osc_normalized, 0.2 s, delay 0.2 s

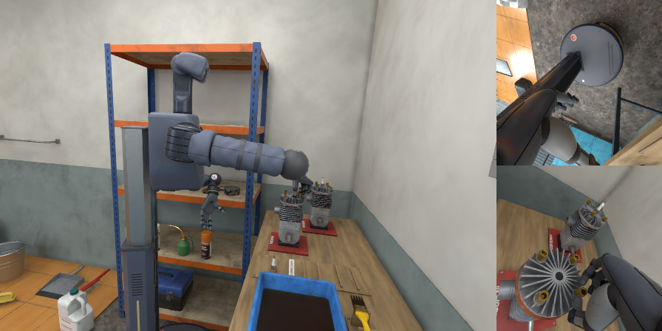R 580 57 256, -1 -1 -100, 81 58 -1, 9, tips 17 30 106, 18 64 107, 7 43 70, -10 41 61, -22 40 55. L 199 150 119, 26 -88 -40, 57 -20 80, 96, tips 15 12 123, 21 -106 124, 4 -106 125, -13 -107 122, -28 -104 102. Base. Camera 116 -969 602, 20 96 -18, 98 -19 5

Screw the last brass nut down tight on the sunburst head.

[0.003, 0.002, -0.002, 0.006, -0.004, 0.446, 0.92, 0.000, 0.032, 0.000, 0.000, -0.023, 0.001, 0.000, 0.000, 0.000, -0.001, -0.002, 0.012, 0.002, 0.003, 0.014, 0.000, 0.000, 0.000, 0.000, 0.000, 0.000, -1.00, 0.000, 0.000, 0.000, 0.000, 0.000, 0.000, 0.000, 0.000, 0.000, 0.000, 0.000, 0.000, 0.000, 0.000, 0.000, 0.000, 0.000, 0.000]
